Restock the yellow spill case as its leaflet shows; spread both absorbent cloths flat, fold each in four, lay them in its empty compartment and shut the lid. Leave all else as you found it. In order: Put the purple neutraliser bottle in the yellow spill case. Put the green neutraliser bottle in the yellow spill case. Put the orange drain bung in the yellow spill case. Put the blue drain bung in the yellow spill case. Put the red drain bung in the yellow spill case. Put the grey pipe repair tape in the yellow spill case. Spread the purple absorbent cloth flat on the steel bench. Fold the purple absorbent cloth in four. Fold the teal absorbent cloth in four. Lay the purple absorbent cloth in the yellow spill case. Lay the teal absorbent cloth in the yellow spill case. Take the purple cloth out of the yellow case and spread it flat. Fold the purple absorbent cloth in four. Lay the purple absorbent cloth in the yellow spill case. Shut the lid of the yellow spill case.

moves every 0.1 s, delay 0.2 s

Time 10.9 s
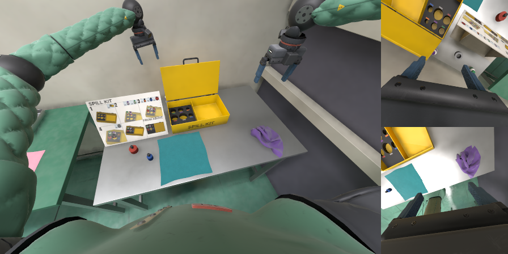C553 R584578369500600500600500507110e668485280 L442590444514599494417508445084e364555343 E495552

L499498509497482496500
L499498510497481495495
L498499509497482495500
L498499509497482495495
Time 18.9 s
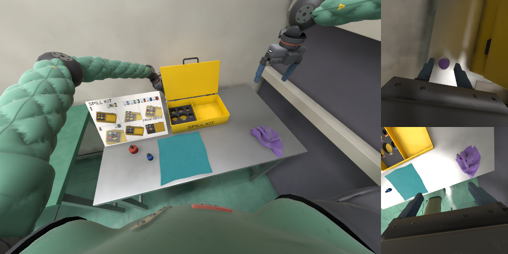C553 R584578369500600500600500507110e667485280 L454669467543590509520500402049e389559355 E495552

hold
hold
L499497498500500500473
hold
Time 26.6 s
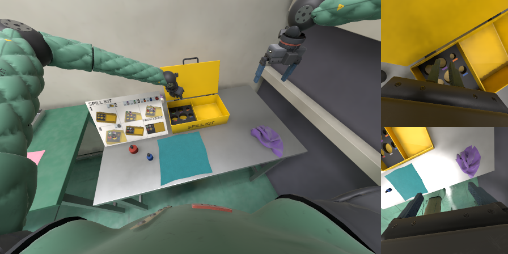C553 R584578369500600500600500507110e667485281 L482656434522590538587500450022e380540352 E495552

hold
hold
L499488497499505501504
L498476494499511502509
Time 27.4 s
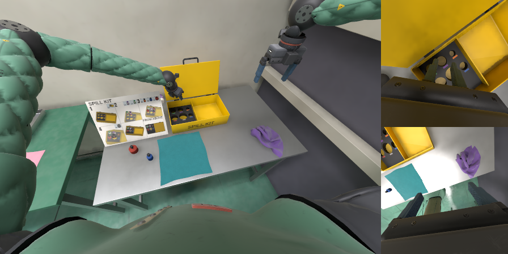C553 R584578369500600500600500507110e667485281 L482645431525592531575502434036e377533349 E495552

L490466492498519503500
L485467493498519503505
L481472494499519504500
L479475495499519504505
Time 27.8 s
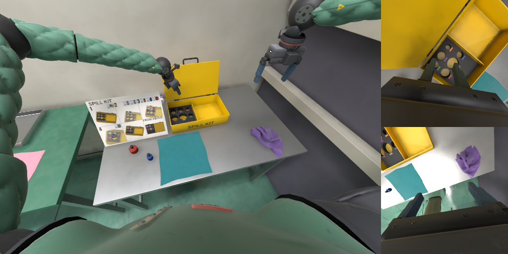C552 R584578369500600500600500507110e667485281 L478630428528594521553503415046e370528345 E495552

L476478496500519504500
L473479497500519504505
L470481497500518504500e491500494
L470481498500518504505e492502495
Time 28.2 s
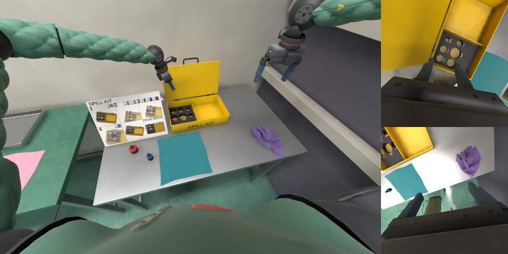C552 R584578369500600500600500507110e667485281 L468621427527595513527505404056e362528340 E495552

L470483500500519504500e493505496
L471486502500519504505e497506499
L473488505500519504500e500505501
L474489507500518504500e502506503
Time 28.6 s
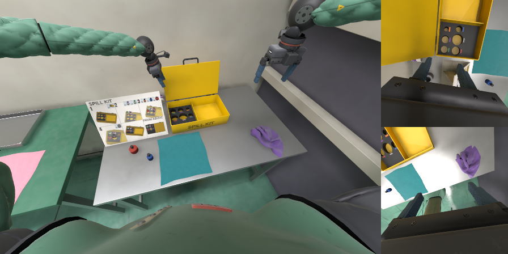C552 R584578369500600500600500507110e668485281 L456615428524597506499506400066e357527336 E495552

L478493508501518504500e505505505
L481494509503519503500
L484496509504519503500
L484497510504518503500
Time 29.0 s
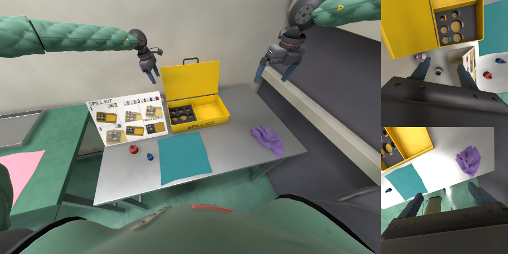C552 R584578369500600500600500507110e668485281 L447612432520598502472507404066e356528335 E495552

L484497512504518502500
L484498513503519502500
L486501513503519502500
L487501514504518503500
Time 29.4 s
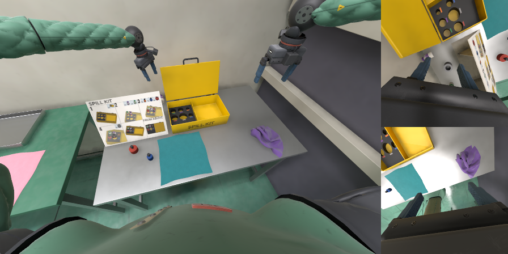C552 R584578369500600500600500507110e668485281 L441611437518598502449511414066e356530336 E495552

L487501515504518503500
L487501516504519502500
L487503515503518502500e514510512
L487504515504518503500e515507512
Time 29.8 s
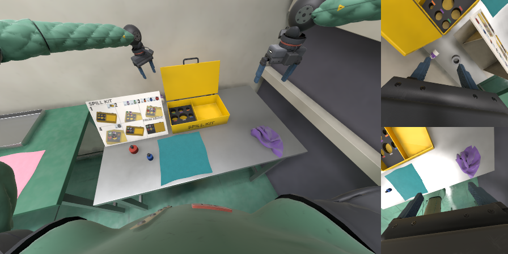C552 R584578369500600500600500507110e668485281 L435612444514599502425513435066e358533338 E495552

L489504515504519503500
L491506513504519502500
L492507512504518502500
L492511513504518502500
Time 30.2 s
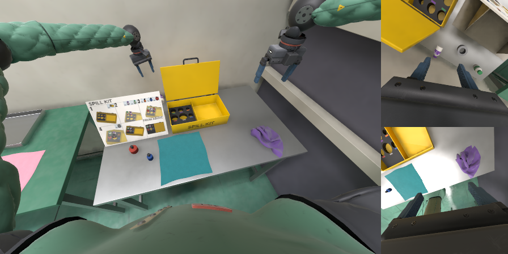C553 R584578369500600500600500507110e668485281 L431614450512599503411512455066e361535340 E495552

L494524518503514502500
L496538523502510501500
L502550521502508500500
L505550515502506500500e529535518
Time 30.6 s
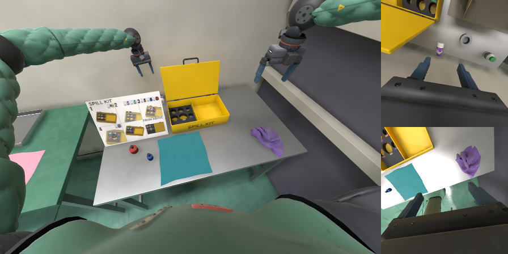C552 R584578369500600500600500507110e668485281 L429625460511599505403512480066e367543345 E495552

L507547509502504500500e528532517
L508541505502502500500
L508539502501501500500
L509539501
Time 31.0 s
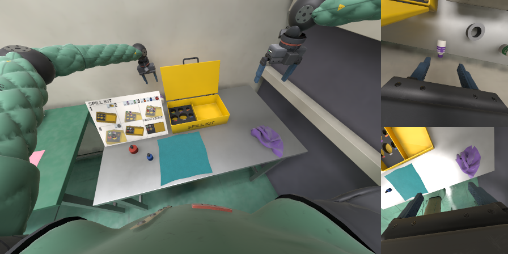C553 R584578369500600500600500507110e668485280 L432644464511599506402512486066e374554349 E495552

L509537502
L509539502
L508537501
L506529501
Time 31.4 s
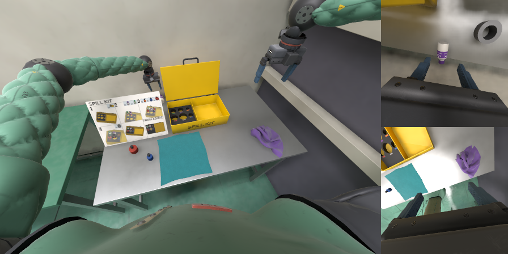C553 R584578369500600500600500507110e668485280 L436663466511599506402512487066e381565352 E495552

L504516499
hold
L499498498
hold
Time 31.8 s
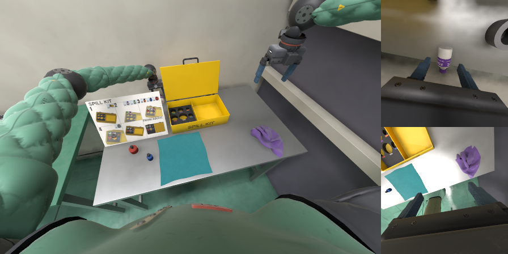C553 R584578369500600500600500507110e667485280 L438672466511599506402512487066e385570352 E495552

L499500499500499500494
L500510500500496500500
L501520500499493500500
L502523500499494500500
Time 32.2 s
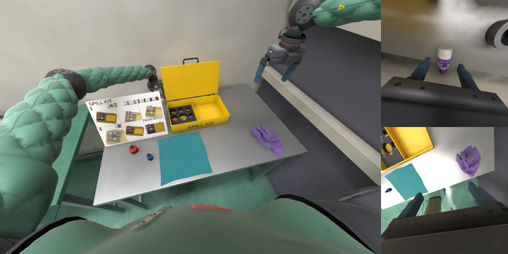C552 R584578369500600500600500507110e667485281 L438673467511599507402512484060e386572353 E495552

L502520500
L501519500
L501517499
L501511499
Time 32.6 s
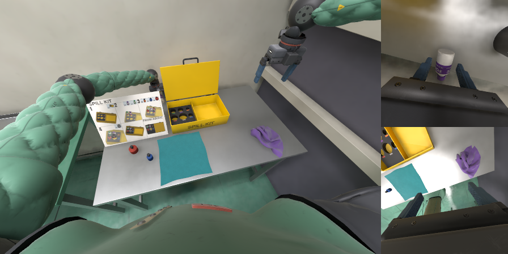C553 R584578369500600500600500507110e667485280 L439682467511599506403512479060e391578353 E495552

hold
L499498499
L498498498501500500493
hold
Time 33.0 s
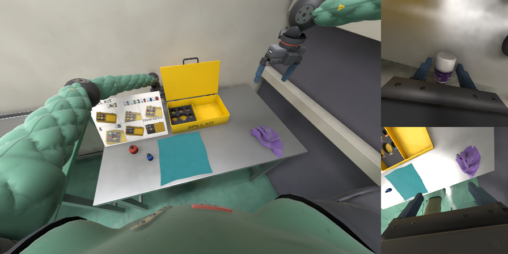C553 R584578369500600500600500507110e667485280 L440686467511599506403512479060e392580353 E495552

hold
L500498499500500500493
hold
L499498498500500500493
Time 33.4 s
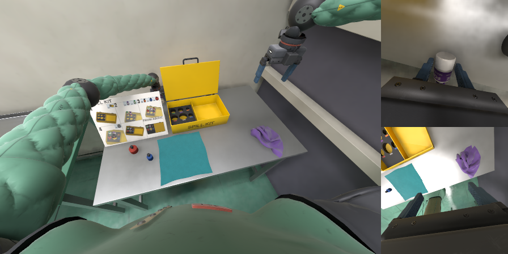C553 R584578369500600500600500507110e667485280 L439686467511599507403512479046e392580353 E495552

hold
L499497499500500500493
Le517506505
L500498499500500500493
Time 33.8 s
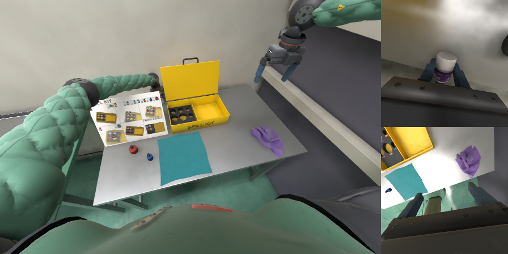C553 R584578369500600500600500507110e667485280 L439686467511599506403512479041e392580353 E495552

hold
L499498498
hold
hold
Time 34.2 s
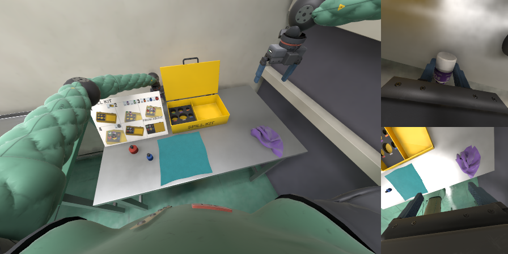C553 R584578369500600500600500507110e667485280 L439686467511599506403512479041e392579354 E495552

hold
L497485496
L495472494
L493464493
L495464492
